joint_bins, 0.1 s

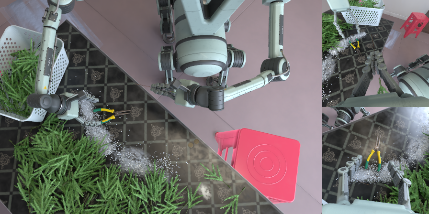R joints -53 114 38 66 -41 88 -108, 526 -474 86, -6 49 -87, 99 11 0, 80. L joints 71 1 -53 79 -79 82 -25, 474 -234 187, -36 -73 -58, -93 24 27, 0. Torso joints 135. Camera 786 -225 1095, -26 0 -97, 3 100 0

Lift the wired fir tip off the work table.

128 128 128 128 128 128 128 176 129 125 125 121 128 130 137 0 128
